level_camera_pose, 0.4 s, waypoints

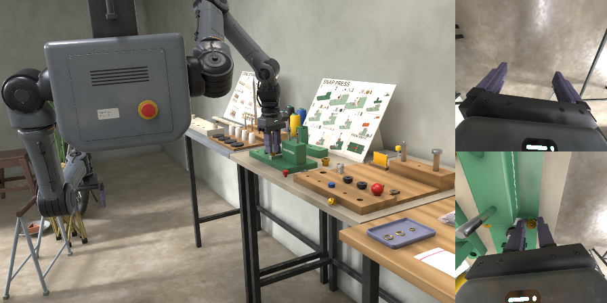R 137 405 1476, 1 100 0, -81 1 -59, 28. L -583 595 1514, 0 100 0, -98 0 -19, 94. Base. Camera 1268, -2 26 96, 100 7 0
R534601619501600500419501441028 L354649628500600500402500481094 B500500500

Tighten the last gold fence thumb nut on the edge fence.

R534601619500600500490500400028
